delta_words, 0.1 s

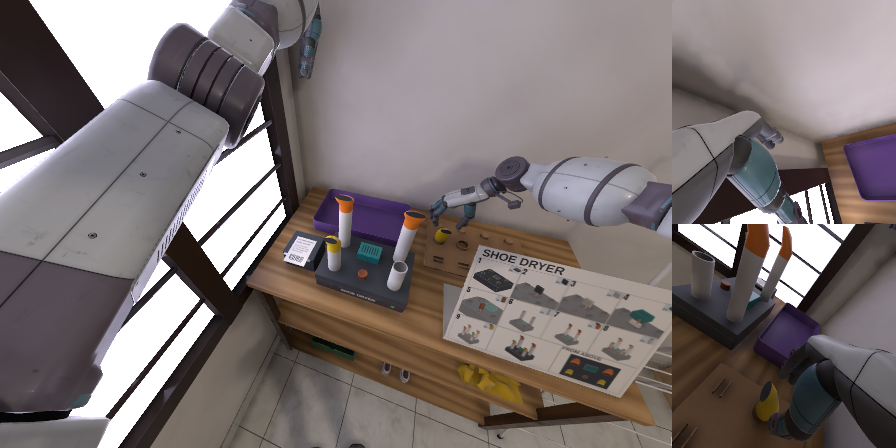R 417 596 583, 1 100 0, -94 0 34, 59, tips 22 18 153, 33 97 155, 9 98 155. L -90 162 788, -21 94 -27, 9 -26 -96, 119, tips 21 14 152, 30 -130 154, 6 -130 154. Base. Camera 711, 0 72 69, 100 0 0

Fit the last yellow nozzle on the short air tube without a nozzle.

R right 1 down 25 away 1 tipaway 0 open 1t500500500i500500500 L right 0t500500500 B500500500
